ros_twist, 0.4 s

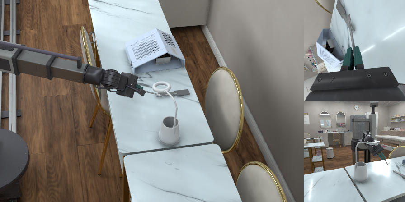R 748 -230 76, 67 31 -67, -36 -66 -66, 6. Camera 441 -1670 1429, 18 70 -69, 98 -20 5

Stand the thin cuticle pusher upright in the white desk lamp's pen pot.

twist: {linear: {x: -0.013, y: -0.029, z: 0.055}, angular: {x: 0.61, y: -0.13, z: -0.36}}
gripper: {position: 0.001}
